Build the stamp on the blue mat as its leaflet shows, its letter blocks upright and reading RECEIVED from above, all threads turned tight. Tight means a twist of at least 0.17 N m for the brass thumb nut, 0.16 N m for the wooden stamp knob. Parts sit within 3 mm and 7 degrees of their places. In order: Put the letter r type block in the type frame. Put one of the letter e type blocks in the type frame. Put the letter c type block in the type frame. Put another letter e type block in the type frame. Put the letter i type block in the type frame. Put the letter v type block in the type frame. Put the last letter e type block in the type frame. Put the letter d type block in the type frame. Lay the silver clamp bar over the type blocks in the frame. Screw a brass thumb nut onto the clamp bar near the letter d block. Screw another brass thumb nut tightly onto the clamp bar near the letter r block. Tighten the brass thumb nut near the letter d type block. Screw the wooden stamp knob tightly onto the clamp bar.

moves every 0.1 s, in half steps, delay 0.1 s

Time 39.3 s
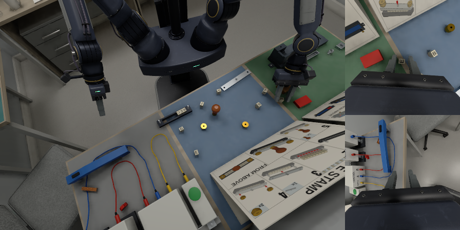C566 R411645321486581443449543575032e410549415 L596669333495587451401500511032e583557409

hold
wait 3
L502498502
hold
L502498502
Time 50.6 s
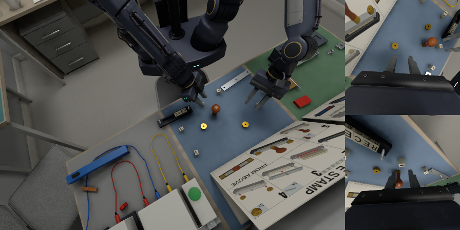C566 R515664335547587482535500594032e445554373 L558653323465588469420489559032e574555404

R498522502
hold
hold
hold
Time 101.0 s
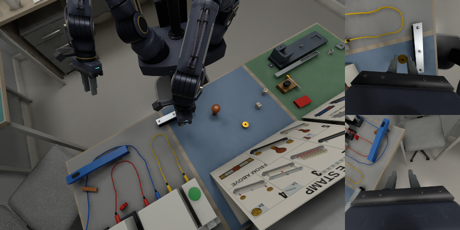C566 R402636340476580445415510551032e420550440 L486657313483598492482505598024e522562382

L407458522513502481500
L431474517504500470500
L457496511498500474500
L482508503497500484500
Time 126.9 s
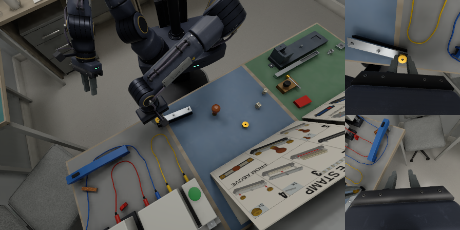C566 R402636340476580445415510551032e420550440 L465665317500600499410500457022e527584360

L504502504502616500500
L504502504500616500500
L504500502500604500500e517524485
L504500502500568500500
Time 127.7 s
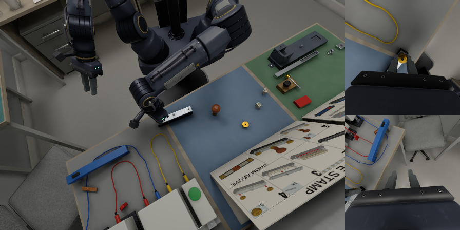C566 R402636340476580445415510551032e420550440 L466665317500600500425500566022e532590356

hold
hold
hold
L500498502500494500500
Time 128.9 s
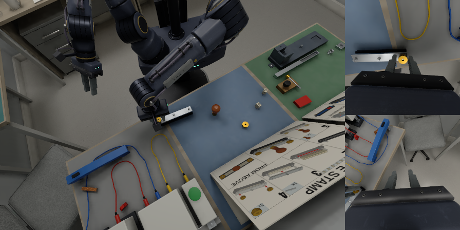C566 R402636340476580445415510551032e420550440 L466665317500600500406500467032e529585359

L502498502500392500500
L500498502500392500500
L500498502500390500500
L502498502500392500500e487490511
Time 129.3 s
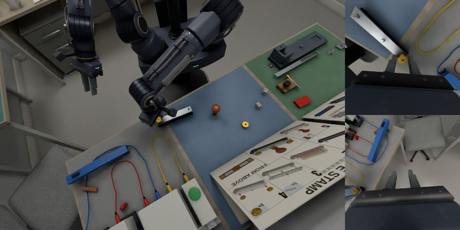C566 R402636340476580445415510551032e420550440 L466665317500600500459500409032e525581363

L502498502500390500500
L502498502500390500500
L500498502498392500500
L500498502498392500500
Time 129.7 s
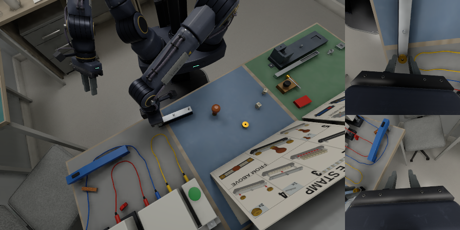C566 R402636340476580445415510551032e420550440 L466665317500600500539500408032e521578365

L500498502500392502500
L502498502500390502500
L502498502500392500500
L500498502500394500500
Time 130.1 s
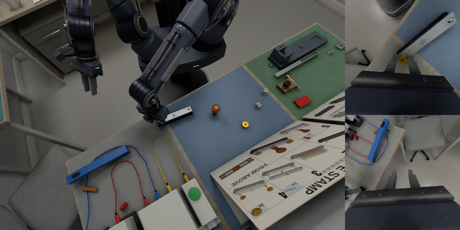C566 R402636340476580445415510551032e420550440 L466665317500600500594500466032e517576369

L500500502500414500500
L502500502500438500500
L502498502500466500500
hold
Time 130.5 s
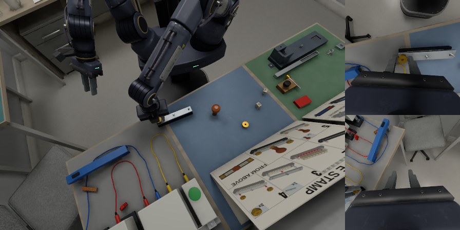C566 R402636340476580445415510551032e420550440 L466665317500600500597500523032e512575372

hold
L500498502500500500479
hold
hold
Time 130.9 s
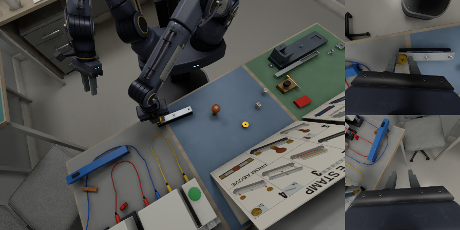C566 R402636340476580445415510551032e420550440 L465665317500600500597500525032e512575372

hold
hold
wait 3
L502500502500504500500
L502500502500522500500
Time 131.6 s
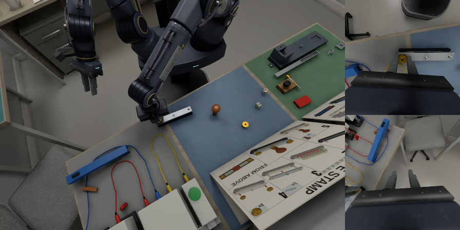C566 R402636340476580445415510551032e420550440 L465665317500600500597500525023e512575372

L502502502500546500500
L502502502500576500500
L502502502500600500500
L502502502500612500500
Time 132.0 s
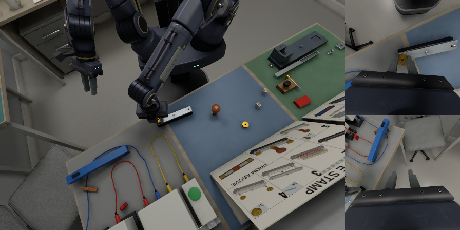C566 R402636340476580445415510551032e420550440 L465665317500600500600500492023e514575371

L502502502500614500500
L502502502500616500500
L502502504500614500500
L502502504500614500500
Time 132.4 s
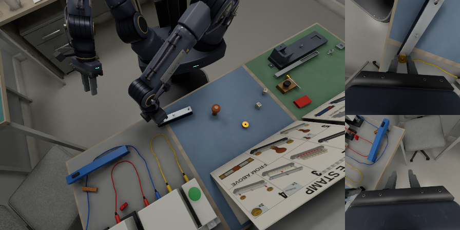C566 R402636340476580445415510551032e420550440 L465665317500600500560500420022e519577367

L502502504500614500500
L502502502500614500500
L502502502500612500500
L502502502500612500500
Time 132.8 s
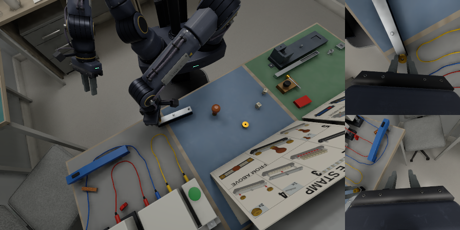C566 R402636340476580445415510551032e420550440 L465665317500600500479500402022e523580364

L502502504500614500500e521522481
L502502504500612500500
L502502502500614500500
L502502502500614500500
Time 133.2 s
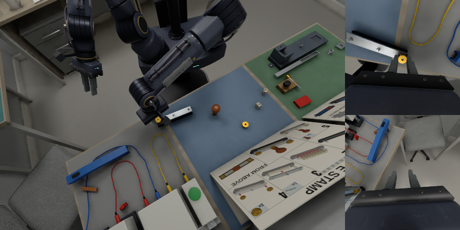C566 R402636340476580445415510551032e420550440 L465665317500600500414500449022e528584360

L502502502500612500500
L502500502500612500500
L502500502500606500500
L502500502500568500500
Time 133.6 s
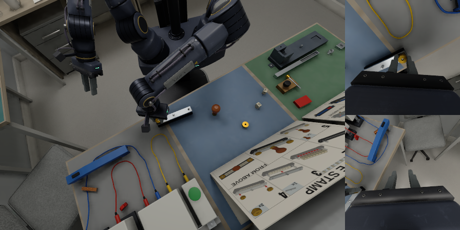C566 R402636340476580445415510551032e420550440 L466665317500600500405500531022e531588358

hold
hold
hold
L502500502500500500518
hold
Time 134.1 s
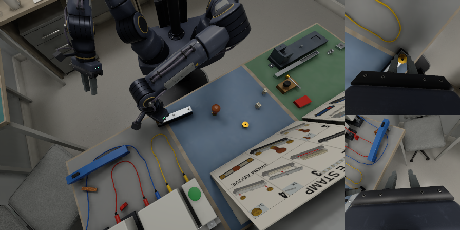C566 R402636340476580445415510551032e420550440 L466665317500600500418499558022e531589357

hold
hold
hold
hold
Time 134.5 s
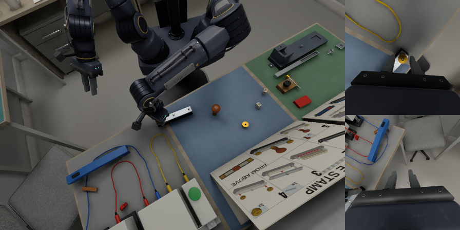C566 R402636340476580445415510551032e420550440 L466665317500600500418500558040e531589357

L500484504
L500460502498498500500
L520448499498484506500
L553458490501462518500
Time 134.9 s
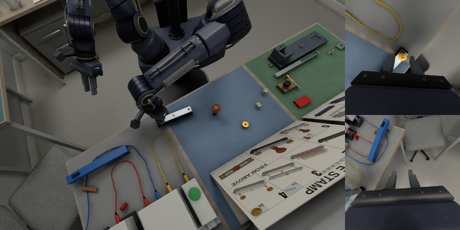C566 R402636340476580445415510551032e420550440 L466660317499600500417500556040e532587358

L585480482502448528500e617478514
L603502479500448534500e636488519
L611510481500450534500
L615508482500450532500
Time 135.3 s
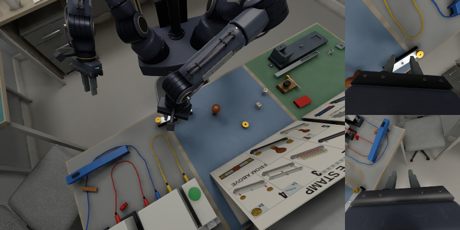C566 R402636340476580445415510551032e420550440 L485657313479598496405480523040e554582361

L617504486500448524500
L624500490501446514500
L626500494504446500500
L632504497507444485500
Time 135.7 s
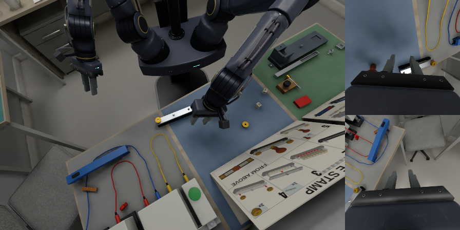C566 R402636340476580445415510551032e420550440 L511658310468594486407466485040e577579372

L630504501513444477500
L631502505520444477500
L627502508525444478500
L619504506527446480500
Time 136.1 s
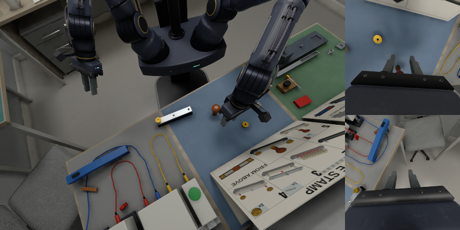C566 R402636340476580445415510551032e420550440 L539659310489599487419483444040e580572381

L593512506523452486500
L555524506513462491500
L524524504506476496500
L508512501502490498500
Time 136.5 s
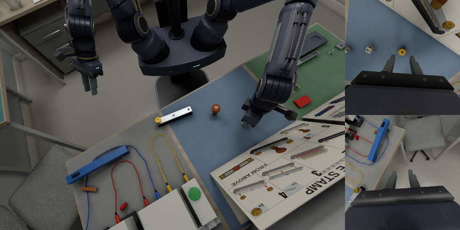C566 R402636340476580445415510551032e420550440 L556663311499600499440499420040e580573380

hold
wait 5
L498498502
hold
L498498502
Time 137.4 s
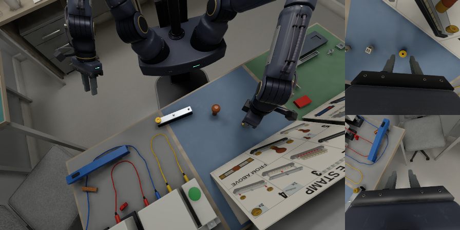C566 R402636340476580445415510551032e420550440 L556664310500600500442500418040e580574379

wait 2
L500518502
L500538500
L500544500502498500500
L500538500
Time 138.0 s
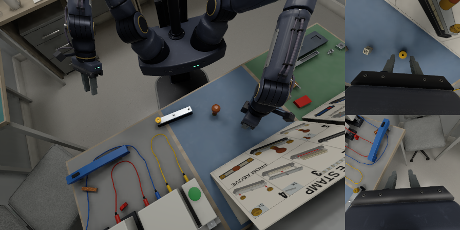C566 R402636340476580445415510551032e420550440 L556668310500600500442500418040e580575377

L498522500
hold
L500500502
hold
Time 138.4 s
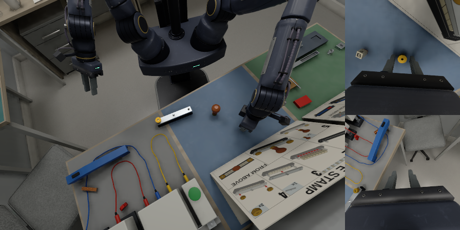C566 R402636340476580445415510551032e420550440 L556673310500600501443500418040e580578375

hold
hold
R500498502500500500516 L500498502498500500473
hold
L500498502500500500500
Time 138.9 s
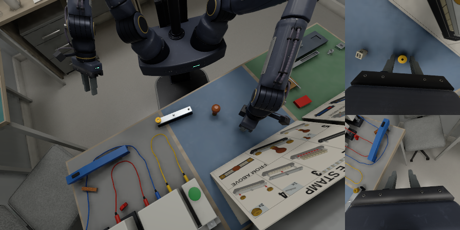C566 R402636340476580445415510551032e420550440 L556674310500600500443500418040e580578375

hold
hold
hold
hold
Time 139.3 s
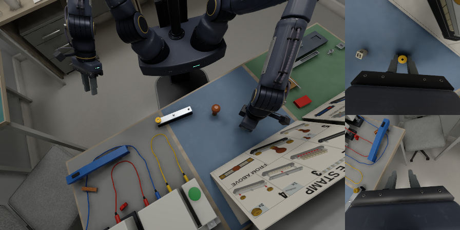C566 R402636340476580445415510551034e420550440 L556674310500600500443500418024e580578375

hold
hold
hold
R512504497504502494500 L500484500
R533512490509504483500 L498460500500498500500
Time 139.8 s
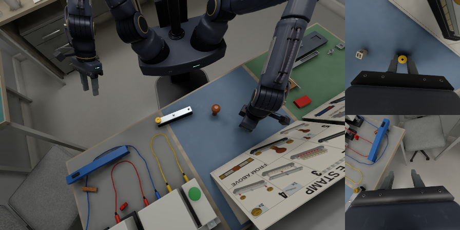C566 R402636340476581446415510552048e420550440 L556673310500600500443500418024e580578375

R561522482516508469500 L476440496488488501500
R584530474525512456500 L435434486470476502500
R602534471533516450500 L403434482464468498500
R608536471539518451500 L393442489470466496500
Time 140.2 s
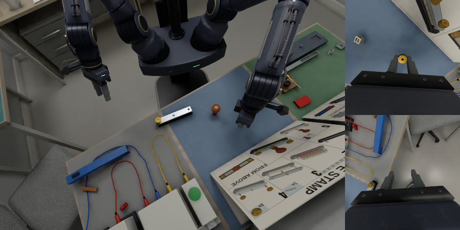C566 R417641335495591459423522560048e415549429 L547661308500599486453488412024e577570380

R614536470543518451500 L390448507483464491500e426466503
R612532470545518455500 L400454533503462484500e419480489
R616530468547518455500 L400462559513460487500e421486487
R614528466545518457500 L405474577514460499500
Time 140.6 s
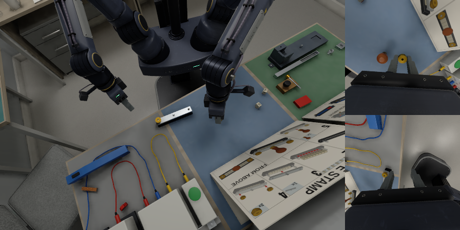C566 R441649328525596490442523578048e414549402 L523650312514597481477484404024e561562381

R610526465547518461500 L405488583515460513500
R600526463548514463500 L405498577518462525500
R576530471542512469500 L422510557516468525500
R547534483533510478500 L448522538511474519500
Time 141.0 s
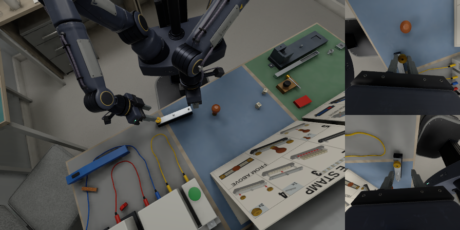C566 R465656319553582520457505590048e418561368 L501649329505600496510496401024e551560381

R522524495519506487500 L475522520507484512500
hold
hold
hold
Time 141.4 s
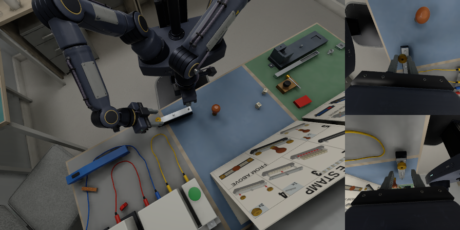C566 R468660318559577526460500592048e418565362 L498652331500600500517500401024e550561380

R500500502
hold
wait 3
R498514502500508500500 L500518498
R498530502500514498500 L502536494
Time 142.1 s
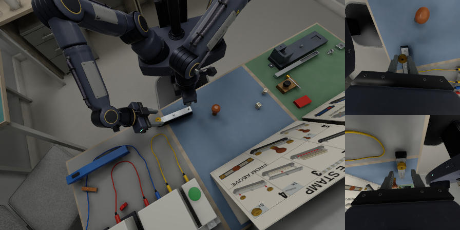C566 R468660318559577526460500592048e418565362 L498652331500600500517500401024e550561380

R498540502500510498500 L501542492
R500542502500504500500 L502536494
R500540504 L502522498
R500532502 L502506500
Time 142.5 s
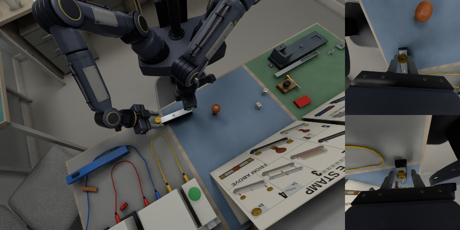C566 R467668318561576522466500594048e417568359 L498660329500600500517500401024e549564376

R500518502
hold
hold
hold
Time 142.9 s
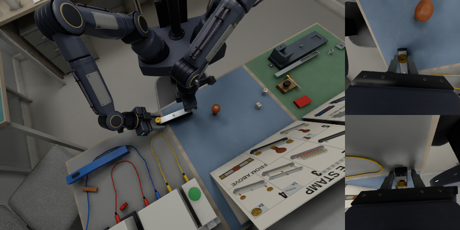C566 R467673318561576522466500594048e417570357 L498661329500600500517500401024e549564376

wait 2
L500502502
L500504502
L500504502
L502504502
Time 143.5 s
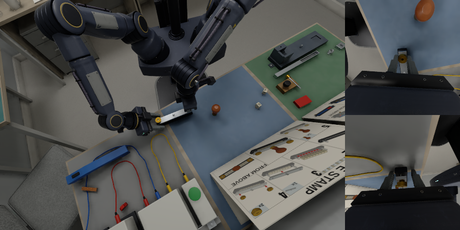C566 R467673318561576522466500594048e417570357 L498662329500600500517500401024e549565375

L502504502
L500506502
L500504502
L500502502
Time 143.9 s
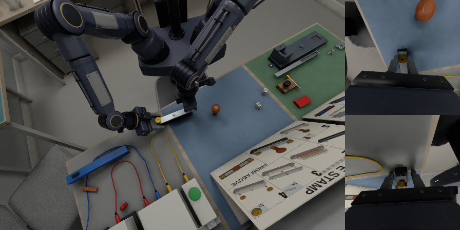C566 R467673318561576522466500594048e417570357 L498664329500600500517500401024e548565375

L500502502
hold
L502502502
hold
L500498502
hold
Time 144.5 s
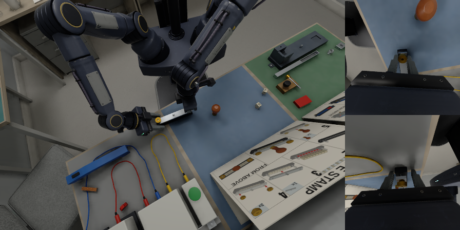C566 R467673318561576522466500594048e417570357 L498664329500600500517500401024e548565375

hold
hold
hold
hold
R500498502500500500474
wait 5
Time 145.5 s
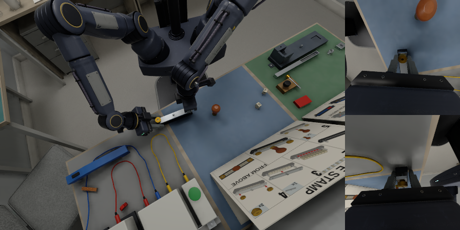C566 R467672318561576521467500594032e417570357 L498664329500600500517500401024e548565375

hold
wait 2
L502498502500516500500
L502498502500536500500
L502498502500564500500
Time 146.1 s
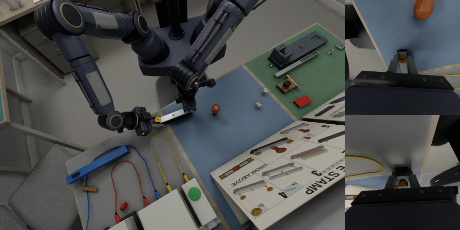C566 R467672318561576521467500594032e417570357 L498664329500600500508500400024e549565374

L502498504500590500500
L502498504500604500500
L502500504500602500500
L502500502500606500500
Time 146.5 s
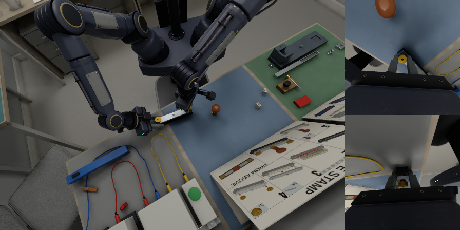C566 R467672318561576522466500594032e417570357 L498664329500600500445500417024e553568372

L502498502500604500500
L502498502500604500500
L502500504500604500500
L502500504500606500500
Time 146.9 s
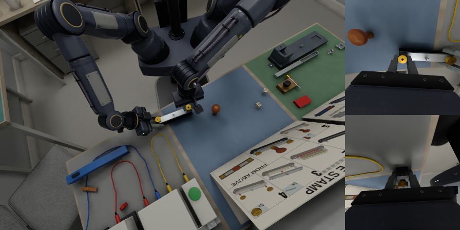C566 R467672318561576522467500594032e417570357 L498664330500600500402500480024e558573369

L504500502500602500500
L504500502500570500500
L502498502500528500500
L502498502500506500500
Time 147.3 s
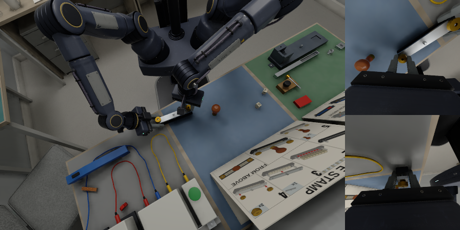C566 R467672318561576522467500594032e417570357 L498664330499600500408500539024e562577367

hold
L502500502500500500510
L502500502500500500509
hold
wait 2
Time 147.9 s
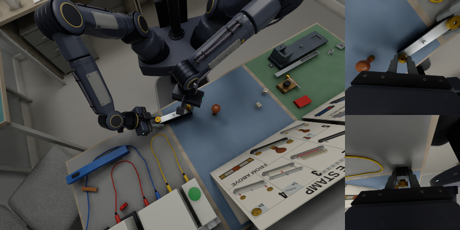C566 R467672318561576522467500594032e417570357 L499664330500600500408500540029e562577367

hold
L500498502500498500500
L500498502500480500500
L500498502500458500500
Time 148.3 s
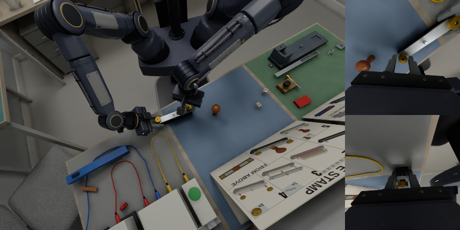C566 R467672318561576522466500594032e417570357 L499664330500600500407500538033e562577367

L500498502500430500500e490490505
L502498502500406500500
L500498502500392500500
L500498502500392500500
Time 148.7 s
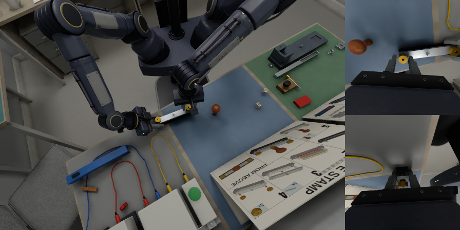C566 R467672318561576522466500594032e417570357 L499664330500600500402500480033e560574368

L500498502500392500500
L502498502500390500500
L500498502500392500500
L500498502500390500500
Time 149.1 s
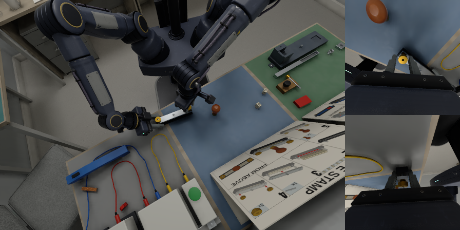C566 R467672318561576522466500594032e417570357 L499664330500600500457500410033e553568372

L500498502500390500500
L502498502500392500500
L502498502500390500500
L500498502500390500500
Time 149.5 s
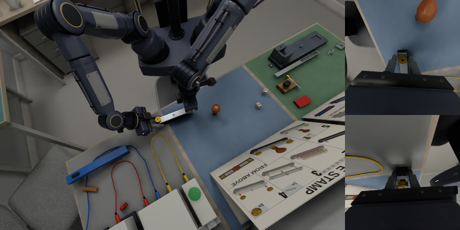C566 R467672318561576522466500594032e417570357 L499664330500600500527500404033e548565375

L500498502500388500500
L502498502500390500500
L502498502500390500500
L500498502500390500500
